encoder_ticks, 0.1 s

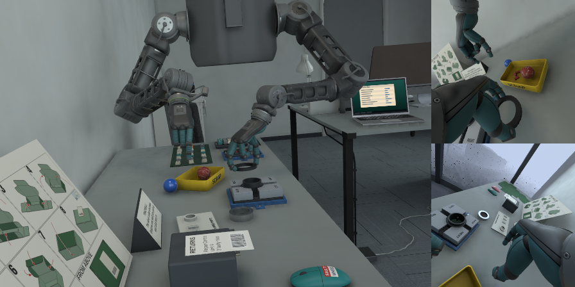R joints 10 31 -26 118 13 -79 35, 503 -196 130, 0 0 -100, 100 0 0, 34, tips 15 13 124, 15 81 126, 6 44 74, -10 40 66. L joints 36 29 -69 103 42 -54 3, 428 -30 61, 1 0 -100, -46 89 0, 69, tips 15 -6 124, 24 -90 125, 6 -91 125, -10 -40 64. Torso joints 435. Base. Camera 1637 -165 391, -98 4 -21, 6 100 -8
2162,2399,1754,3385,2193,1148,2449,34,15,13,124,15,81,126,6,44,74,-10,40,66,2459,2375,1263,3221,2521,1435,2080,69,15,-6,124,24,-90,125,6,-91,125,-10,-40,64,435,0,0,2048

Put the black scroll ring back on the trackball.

2161,2400,1754,3385,2192,1148,2449,34,15,12,124,15,81,126,6,44,74,-10,40,66,2438,2328,1314,3198,2373,1372,2283,54,15,-18,124,23,-83,125,6,-84,124,-10,-40,61,435,0,0,2048
